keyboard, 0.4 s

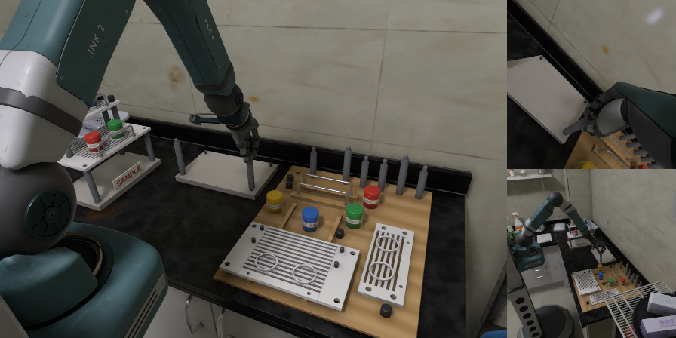R -46 466 808, 1 100 2, 38 -2 92, 10, tips 14 36 125, 22 60 126, 4 61 126. Base. Camera 601, -3 53 84, 100 6 0

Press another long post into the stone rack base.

> f2 x10
